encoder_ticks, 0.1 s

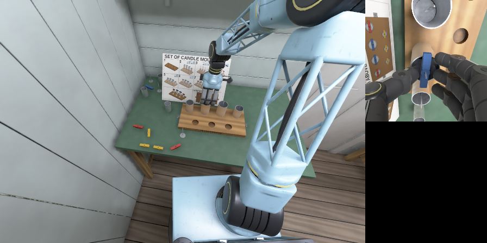R joints 17 23 21 114 -4 49 -165, 615 29 116, -8 8 -99, -98 17 9, 23, tips 0 -24 176, 30 22 178, 0 22 178, -30 22 178. Torso joints 450. Base. Camera 13 200 745, 58 -3 -82, -5 -100 0
2239,2309,2286,3346,2002,2603,175,23,0,-24,176,30,22,178,0,22,178,-30,22,178,450,0,0,2048

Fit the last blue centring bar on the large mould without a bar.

2239,2307,2286,3345,2003,2606,175,24,0,-25,176,30,22,178,0,22,178,-30,22,178,450,0,0,2048
